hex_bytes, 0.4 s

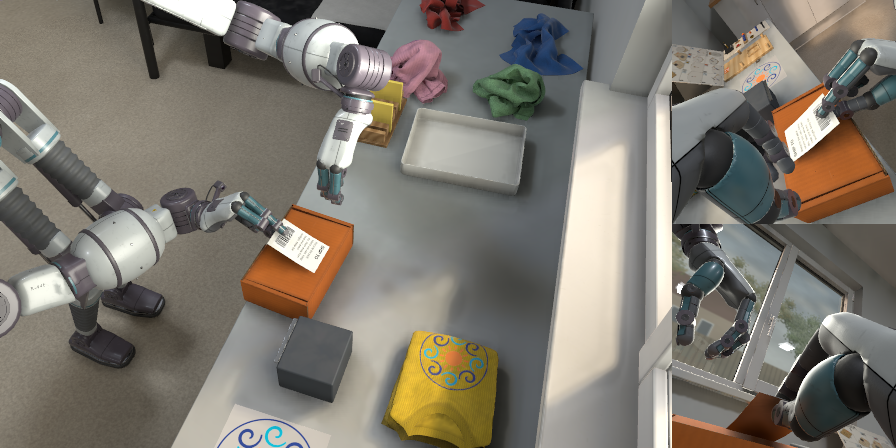R -120 990 846, 87 30 -38, 19 -94 -30, 0, tips 21 51 153, 25 66 155, 9 56 79. L -1 929 917, 0 100 0, 31 0 95, 20, tips 21 -38 153, 30 -78 155, 6 -78 154. Base. Camera 1830, 0 75 66, 100 0 0

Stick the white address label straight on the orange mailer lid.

7E97A783FA1A797806FFF80080080080080080080080080084D7A98827FD8027E1D5D800800800800800800800800800800800800
